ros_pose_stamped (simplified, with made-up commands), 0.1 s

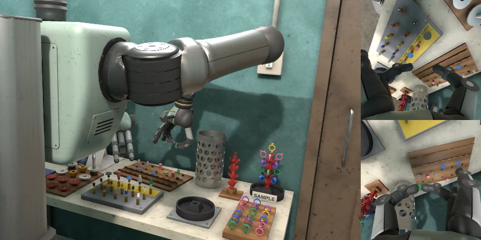R 527 -104 147, 5 14 -99, 28 95 15, 4, tips 0 -13 129, 23 78 145, 0 9 130, -23 78 145. L 416 43 122, -1 -14 -99, 81 58 -9, 38, tips 0 33 131, 23 -103 129, 0 -23 131, -23 -103 129. Base. Camera -531 -540 500, 91 36 -22, 38 -92 5
right_pose: {position: {x: 0.5274, y: -0.1043, z: 0.1472}, orientation: {x: 0.145, y: 0.987, z: 0.071, w: 0.015}}
right_gripper: {position: 0.0038}
right_thumb: {thumb_x: 0.0000, thumb_y: -0.0130, thumb_z: 0.1285}
right_index: {index_x: 0.0230, index_y: 0.0781, index_z: 0.1451}
right_middle: {middle_x: 0.0000, middle_y: 0.0086, middle_z: 0.1300}
right_ring: {ring_x: -0.0230, ring_y: 0.0780, ring_z: 0.1452}
left_pose: {position: {x: 0.4163, y: 0.0433, z: 0.1225}, orientation: {x: 0.454, y: 0.888, z: -0.066, w: 0.025}}
left_gripper: {position: 0.0384}
left_thumb: {thumb_x: 0.0000, thumb_y: 0.0331, thumb_z: 0.1309}
left_index: {index_x: 0.0230, index_y: -0.1025, index_z: 0.1290}
left_middle: {middle_x: 0.0000, middle_y: -0.0230, middle_z: 0.1308}
left_ring: {ring_x: -0.0230, ring_y: -0.1026, ring_z: 0.1289}
base: {forward: 0.0000, left: 0.0000, turn_left: 0.000}

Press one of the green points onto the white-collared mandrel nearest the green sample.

right_pose: {position: {x: 0.4833, y: -0.1105, z: 0.1845}, orientation: {x: 0.050, y: 0.996, z: 0.067, w: 0.004}}
right_gripper: {position: 0.0000}
right_thumb: {thumb_x: 0.0000, thumb_y: -0.0080, thumb_z: 0.1256}
right_index: {index_x: 0.0230, index_y: 0.0785, index_z: 0.1450}
right_middle: {middle_x: 0.0000, middle_y: 0.0018, middle_z: 0.1267}
right_ring: {ring_x: -0.0230, ring_y: 0.0776, ring_z: 0.1453}
left_pose: {position: {x: 0.4471, y: 0.0621, z: 0.1178}, orientation: {x: 0.375, y: 0.924, z: -0.063, w: 0.040}}
left_gripper: {position: 0.0282}
left_thumb: {thumb_x: 0.0000, thumb_y: 0.0261, thumb_z: 0.1288}
left_index: {index_x: 0.0230, index_y: -0.1025, index_z: 0.1291}
left_middle: {middle_x: 0.0000, middle_y: -0.0192, middle_z: 0.1308}
left_ring: {ring_x: -0.0230, ring_y: -0.1021, ring_z: 0.1289}
base: {forward: -0.0001, left: -0.0001, turn_left: 0.000}
